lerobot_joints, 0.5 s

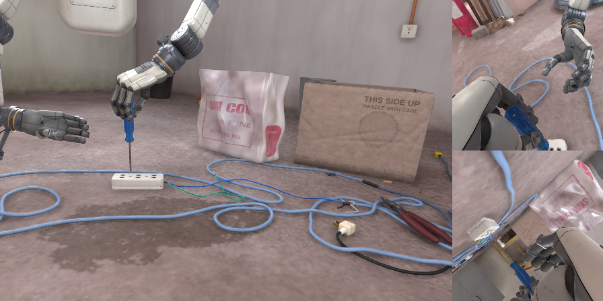R joints 26 19 -79 30 -5 66 -73, 391 -26 122, 74 67 3, -64 72 -28, 50, tips 15 14 124, 21 79 125, 4 79 125, -12 80 122, -27 82 109. L joints 74 36 -121 64 -20 42 96, 429 117 195, -23 -16 -96, -33 94 -8, 10, tips 15 -34 123, 21 -57 126, 3 -61 124, -13 -52 122, -28 -55 109. Torso joints 16. Camera 1246 157 329, -93 25 -26, 24 97 7
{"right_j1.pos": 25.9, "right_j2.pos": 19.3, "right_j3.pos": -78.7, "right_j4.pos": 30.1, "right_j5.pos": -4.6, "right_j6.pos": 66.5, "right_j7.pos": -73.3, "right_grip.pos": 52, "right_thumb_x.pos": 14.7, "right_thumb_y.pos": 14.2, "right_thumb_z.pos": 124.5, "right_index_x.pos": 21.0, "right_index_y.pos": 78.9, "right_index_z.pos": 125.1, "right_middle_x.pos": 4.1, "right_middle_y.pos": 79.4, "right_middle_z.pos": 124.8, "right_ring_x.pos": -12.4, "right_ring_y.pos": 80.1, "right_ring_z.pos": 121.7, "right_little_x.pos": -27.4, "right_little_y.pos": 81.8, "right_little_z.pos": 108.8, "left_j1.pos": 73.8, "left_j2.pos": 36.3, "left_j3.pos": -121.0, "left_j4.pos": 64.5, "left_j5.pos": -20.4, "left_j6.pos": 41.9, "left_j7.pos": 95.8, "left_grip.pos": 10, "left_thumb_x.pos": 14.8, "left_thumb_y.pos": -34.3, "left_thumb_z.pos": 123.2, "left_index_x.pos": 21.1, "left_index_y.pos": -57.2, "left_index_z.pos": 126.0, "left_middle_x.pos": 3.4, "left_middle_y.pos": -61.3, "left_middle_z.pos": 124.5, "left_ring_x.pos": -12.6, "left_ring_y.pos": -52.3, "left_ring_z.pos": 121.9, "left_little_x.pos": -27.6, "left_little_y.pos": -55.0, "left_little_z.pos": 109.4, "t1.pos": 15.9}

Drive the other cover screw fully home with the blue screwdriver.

{"right_j1.pos": 25.9, "right_j2.pos": 19.9, "right_j3.pos": -78.7, "right_j4.pos": 31.4, "right_j5.pos": -4.7, "right_j6.pos": 65.8, "right_j7.pos": -73.2, "right_grip.pos": 52, "right_thumb_x.pos": 14.8, "right_thumb_y.pos": 14.0, "right_thumb_z.pos": 124.7, "right_index_x.pos": 21.0, "right_index_y.pos": 79.1, "right_index_z.pos": 125.1, "right_middle_x.pos": 4.1, "right_middle_y.pos": 79.6, "right_middle_z.pos": 124.8, "right_ring_x.pos": -12.4, "right_ring_y.pos": 79.9, "right_ring_z.pos": 121.7, "right_little_x.pos": -27.4, "right_little_y.pos": 81.8, "right_little_z.pos": 108.8, "left_j1.pos": 74.1, "left_j2.pos": 48.9, "left_j3.pos": -124.7, "left_j4.pos": 101.8, "left_j5.pos": -5.1, "left_j6.pos": -24.3, "left_j7.pos": 115.2, "left_grip.pos": 1, "left_thumb_x.pos": 16.4, "left_thumb_y.pos": -64.0, "left_thumb_z.pos": 109.3, "left_index_x.pos": 19.9, "left_index_y.pos": -42.1, "left_index_z.pos": 119.9, "left_middle_x.pos": 4.7, "left_middle_y.pos": -45.0, "left_middle_z.pos": 116.8, "left_ring_x.pos": -12.6, "left_ring_y.pos": -52.0, "left_ring_z.pos": 121.9, "left_little_x.pos": -27.9, "left_little_y.pos": -55.8, "left_little_z.pos": 109.4, "t1.pos": 14.6}
